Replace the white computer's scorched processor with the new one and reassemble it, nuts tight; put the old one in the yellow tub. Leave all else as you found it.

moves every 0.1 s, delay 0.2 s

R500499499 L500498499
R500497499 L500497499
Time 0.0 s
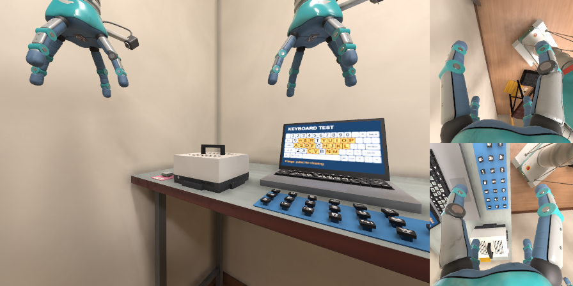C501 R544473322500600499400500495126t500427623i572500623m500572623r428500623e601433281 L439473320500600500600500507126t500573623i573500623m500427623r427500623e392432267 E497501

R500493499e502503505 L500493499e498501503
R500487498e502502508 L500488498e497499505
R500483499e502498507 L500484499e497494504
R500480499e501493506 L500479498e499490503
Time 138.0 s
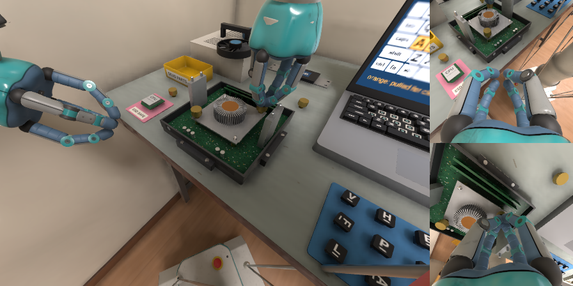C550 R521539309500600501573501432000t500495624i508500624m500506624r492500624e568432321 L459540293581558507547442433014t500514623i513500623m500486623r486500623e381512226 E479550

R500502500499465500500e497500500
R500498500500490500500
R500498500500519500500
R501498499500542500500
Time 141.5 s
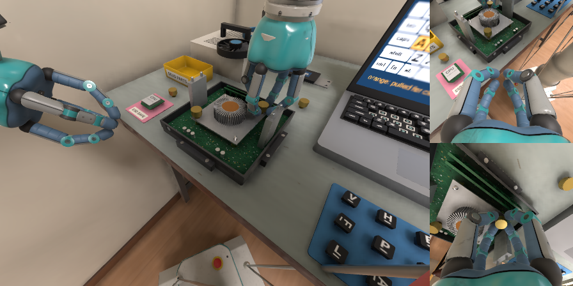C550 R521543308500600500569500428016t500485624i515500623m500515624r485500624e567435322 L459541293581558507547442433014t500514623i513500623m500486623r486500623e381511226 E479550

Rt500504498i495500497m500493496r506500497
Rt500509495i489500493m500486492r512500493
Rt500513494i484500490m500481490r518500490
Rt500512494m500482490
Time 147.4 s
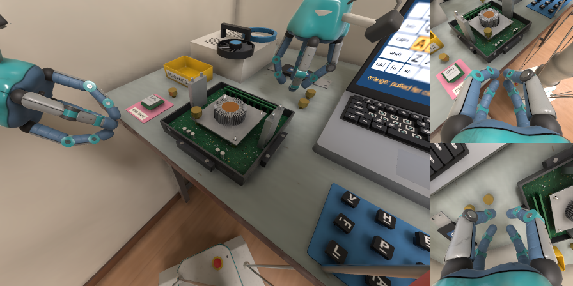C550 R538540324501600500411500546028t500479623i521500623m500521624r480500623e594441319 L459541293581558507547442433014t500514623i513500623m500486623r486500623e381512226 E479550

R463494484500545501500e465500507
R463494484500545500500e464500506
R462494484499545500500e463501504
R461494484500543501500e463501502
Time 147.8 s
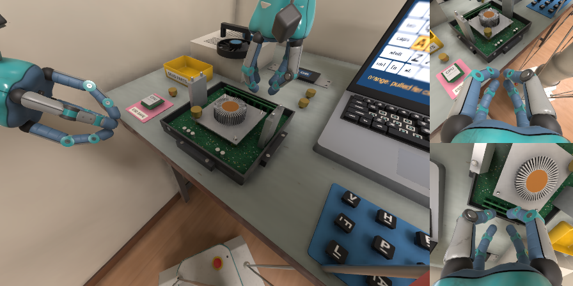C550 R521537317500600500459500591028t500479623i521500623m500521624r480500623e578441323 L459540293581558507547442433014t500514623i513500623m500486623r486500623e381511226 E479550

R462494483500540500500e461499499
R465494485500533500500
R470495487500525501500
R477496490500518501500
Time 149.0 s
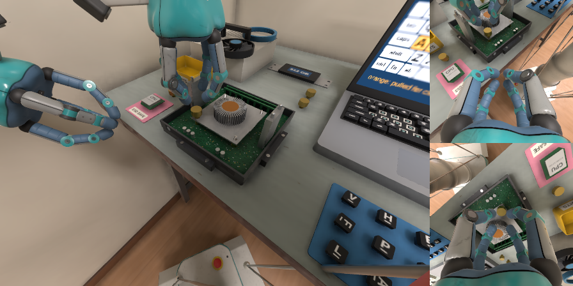C550 R492534306500600500550500587028t500479623i521500623m500521624r480500623e550441322 L459541293581558507547442433014t500514623i513500623m500486623r486500623e381511226 E479550

R500501499
R500501499t500505500i495500500m500493500r506500500
R500502499t500505500i495500500m500493499r506500499
R501503500t500505500i495500500m500493499r506500499
R501503500t500505500i495500500m500494500r506500500
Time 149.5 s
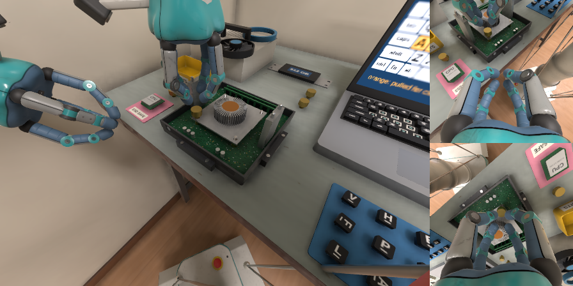C550 R492534306500600500550500587019t500484623i517500623m500516624r484500624e550442322 L459541293581558507547442433014t500514623i513500623m500486623r486500623e381511226 E479550

R500502499t500505500i494500500m500494500r505500500
R500502499t500505500i494500500m500494500r505500500
R500502499t500505500i494500500m500494500r506500500
R500502499t500506499i494500499m500495499r506500499
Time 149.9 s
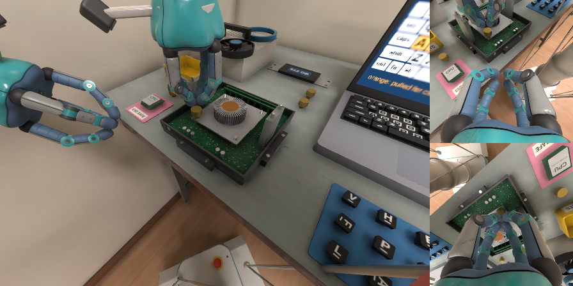C550 R492536306500600500550500587006t500490623i511500624m500509624r491500624e549443322 L459541293581558507547442433014t500514623i513500623m500486623r486500623e381511226 E479550

R500502499t500504498i494500497m500494497r505500497
R500502499t500506497i491500495m500490495r509500495
R500501499i491500496
R500502499i492500496
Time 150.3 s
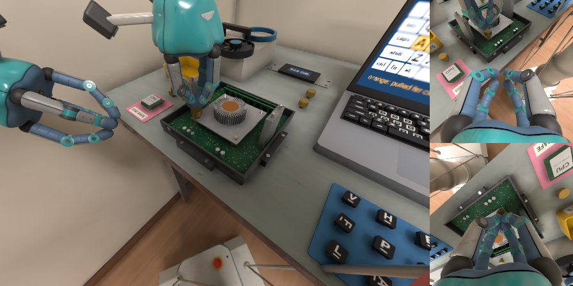C550 R492538306500600500550500587001t500493624i508500624m500507625r492500625e549444323 L459541293581558507547442433014t500514623i513500623m500486623r486500623e381511226 E479550

R500508499
R500513500500497500500
R500511499500476500500e497507501
R500511500500453500500m500492496r508500496e497509501
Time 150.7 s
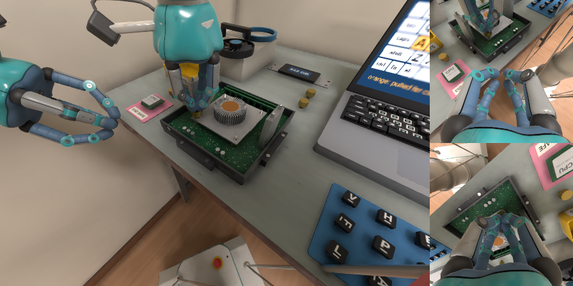C550 R492540306500600500550500587000t500493624i507500624m500506624r493500624e548445323 L459541293581558507547442433014t500514623i513500623m500486623r486500623e381511226 E479550

R500511500499442500500e500509502
R500511500499440500500e500510502
R500511500500440500500e497510501
R500511500500440500500e497509501
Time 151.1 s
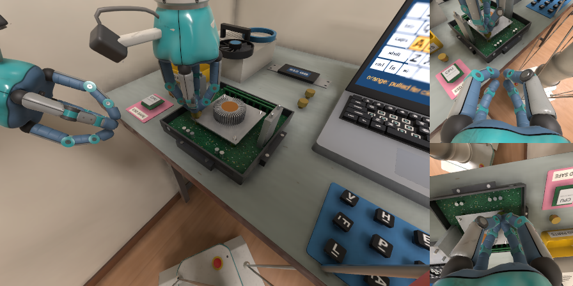C550 R491540306500600500495500600000t500493624i507500624m500506624r493500624e548446323 L459541293581558507547442433014t500514623i513500623m500486623r486500623e381512226 E479550

R500511500499440499500
R500511500499440499500
R500511500500440500500e498508501
R500511500500444500500
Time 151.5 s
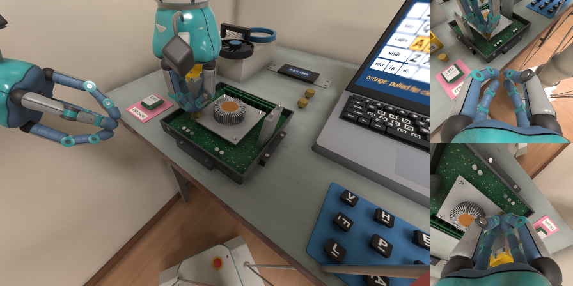C550 R491540306500600500419500558000t500493624i507500624m500506624r493500624e549447324 L459541293581558507547442433014t500514623i513500623m500486623r486500623e380512227 E479550

R500511500500465500500
R500511500499487500500
hold
hold
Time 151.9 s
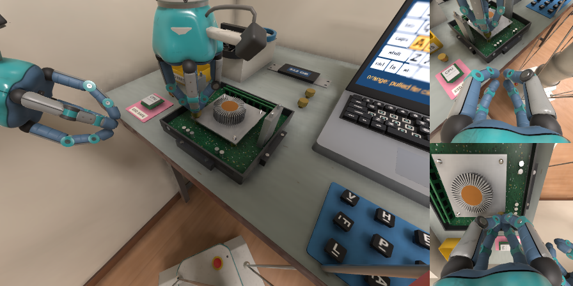C550 R491540306500600501401500489000t500493624i507500624m500506624r493500624e549447324 L459540293581558507547442433014t500514623i513500623m500486623r486500623e380512227 E479550

R500509500
R501507499500496500500
R501507499500475500500
R501507499500454499500
R501507499500444499500e499505501
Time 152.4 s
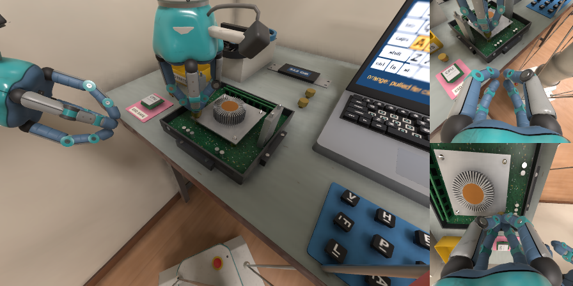C550 R492540306500600500401500484000t500493624i507500624m500506624r493500624e549447324 L459540293581558507547442433014t500514623i513500623m500486623r486500623e381511226 E479550

R501507499500442500500e497504500
R501507498500442500500e500503501
R501507498500441500500e499506501
R501507498500441499500e498508501
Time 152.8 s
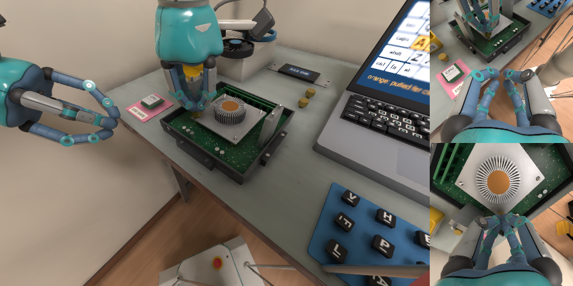C550 R492540306500600500439500421000t500493624i507500624m500506624r493500624e550447324 L459540293581558507547442433014t500514623i513500623m500486623r486500623e381511226 E479550

R501507498500442499500e499506501
R502507498500442500500e500506501
R502507498500441500500e500505501
R502507497500441499500e499506501
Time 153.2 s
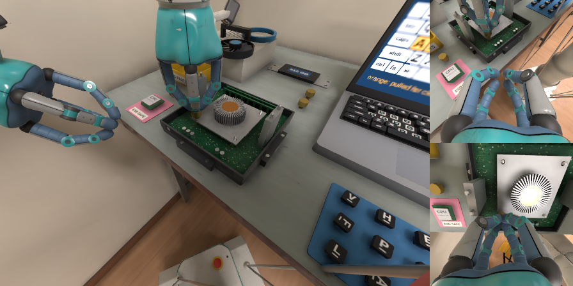C550 R492540306500600501521501402000t500493624i507500624m500506624r493500624e550448324 L459541293581558507547442433014t500514623i513500623m500486623r486500623e381512226 E479550

R502507497500442499500e499506501
R502507497499442499500e499506501
R502507497499445499500e499506501
R502507497499465500500
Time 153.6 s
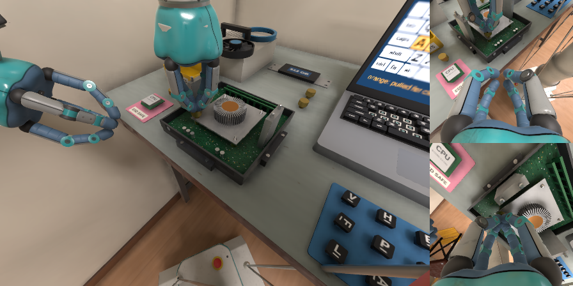C550 R492540306499600501588501453000t500493624i507500624m500506624r493500624e550448324 L459541293581558507547442433014t500514623i513500623m500486623r486500623e381511226 E479550

R502507497499487500500
hold
hold
R501502498
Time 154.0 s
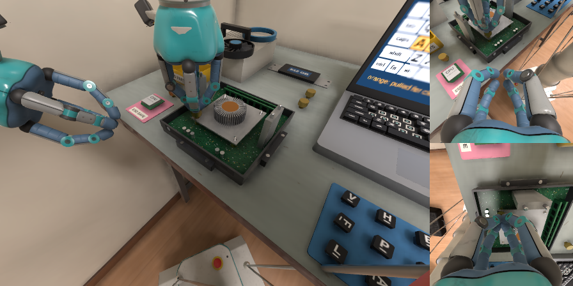C550 R492540306499600500600501504000t500493624i507500624m500506624r493500624e551448324 L459541293581558507547442433014t500514623i513500623m500486623r486500623e381512226 E479550

R501497499499504499500
R500496500500525500500
R500497500500547500500m500491496e499496499
R501498499500557500500
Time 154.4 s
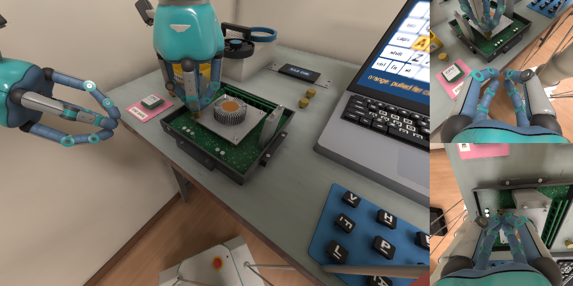C550 R492539306500600500600500496000t500493624i508500624m500506624r493500624e551448324 L459541293581558507547442433014t500514623i513500623m500486623r486500623e381511226 E479550

R500499499500559500500
R500499499500559500500e497498499
R500499500500559500500
R500498500500559500500
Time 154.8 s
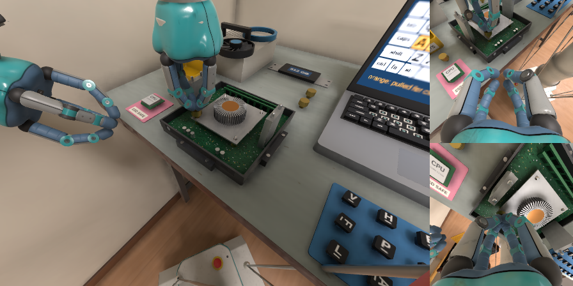C550 R492539306500600500563500423000t500493624i508500624m500506625r493500624e550447324 L459540293581558507547442433014t500514623i513500623m500486623r486500623e381511226 E479550

R501499499500559500500e498497499
R501499499500560500500
R500499499500560500500e496496498
R500499499500559500500m500492495
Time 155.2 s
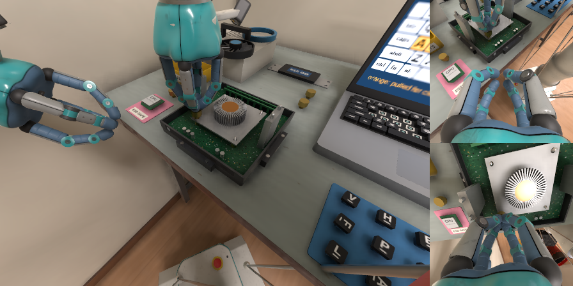C550 R492539306500600500480500402000t500493624i508500624m500506625r493500624e550446323 L459541293581558507547442433014t500514623i513500623m500486623r486500623e381512226 E479550

R500498499500559500500r508500496
R500499499500560500500e498497499
R500499499500560500500i493500496m500492496
R500499499500559500500e498497499
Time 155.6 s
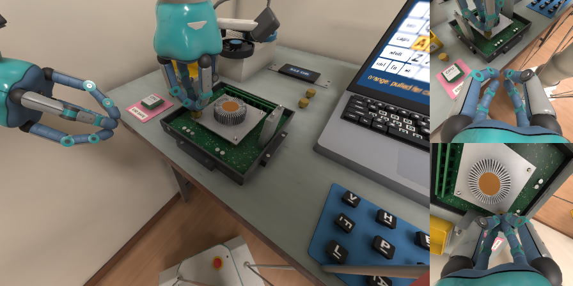C550 R492539306500600500411500455000t500493624i508500624m500506624r493500624e549445323 L459541293581558507547442433014t500514623i513500623m500486623r486500623e381511226 E479550

R501499500500559500500t500505497e497495498
R501499500500560500500m500492496r507500496
R500498499500560500500e498494498
R500499499500559500500
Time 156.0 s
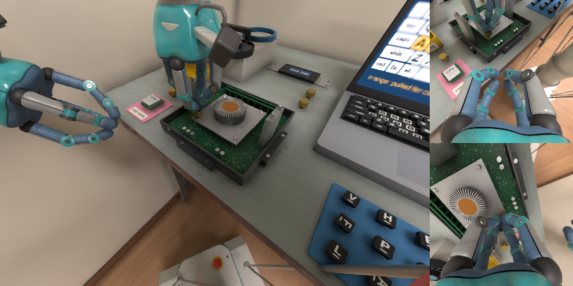C550 R492539306501600500409500542000t500493624i508500624m500506624r493500624e547443322 L459541293581558507547442433014t500514623i513500623m500486623r486500623e381511226 E479550

R501499500500559500500t500504498
R500499500500560501500m500493496e498494498
R500498499500559501500
R501499498500559500500e494493496
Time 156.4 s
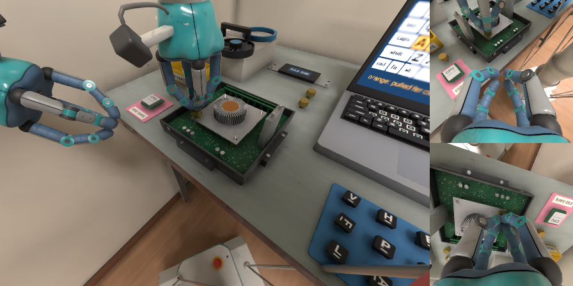C550 R492539306500600500476500597000t500493624i508500624m500506624r492500624e547441321 L459540293581558507547442433014t500514623i513500623m500486623r486500623e381511226 E479550

R501500499500555500500
R500504500500535500500
R500509499500509500500
R500508499500477500500r506500496
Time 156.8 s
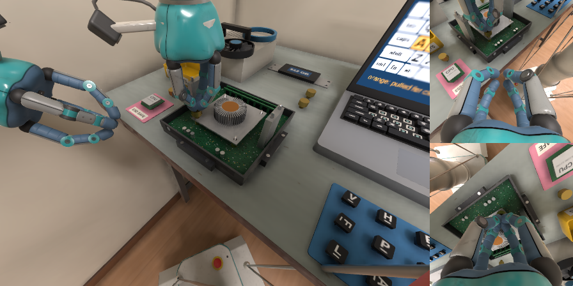C550 R492539306500600500555500584000t500493624i508500624m500506624r493500624e545438320 L459541293581558507547442433014t500514623i513500623m500486623r486500623e381511226 E479550

R500508499500452500500r507500497e500511503
R501508499499442500500e500511503
R501508499499440499500m500492497e502511504
R501508499500439499500t500505498r508500497e500511503
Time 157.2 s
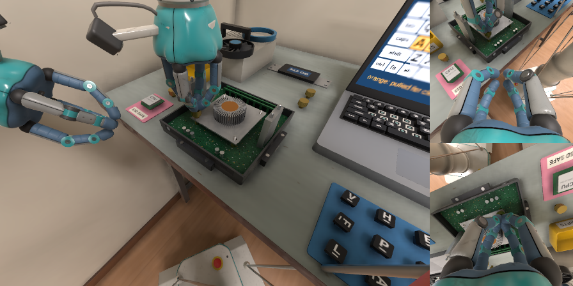C550 R491540306500600501516500599000t500493623i508500623m500506623r492500623e545439321 L459541293581558507547442433014t500514623i513500623m500486623r486500623e381512226 E479550

R501508499500439500500e501511503
R501508499499439500500e501511503
R501508499499439499500i492500497e500511503
R502508499500439499500m500492496e500511503
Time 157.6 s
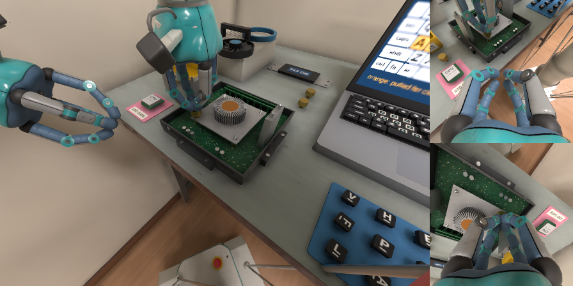C550 R491539306499600501433499574000t500493624i508500624m500506624r493500624e546441322 L459540293581558507547442433014t500514623i513500623m500486623r486500623e381511226 E479550

R502509499500439500500e501511503
R502509500500439499500r508500496e499510502
R502509500500440499500e499510502
R502509500500439499500e499510502
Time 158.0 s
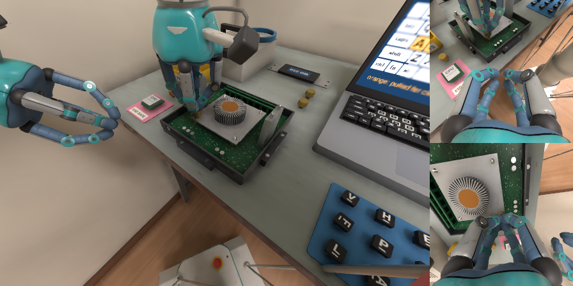C550 R491540306499600500400499494000t500493624i508500624m500506624r493500624e547443322 L459541293581558507547442433014t500514623i513500623m500486623r486500623e381512226 E479550

R502509500500439499500e499510502
R502509500500439499500e500509502
R501509501500439500500e500509502
R501509501500439500500e500509502
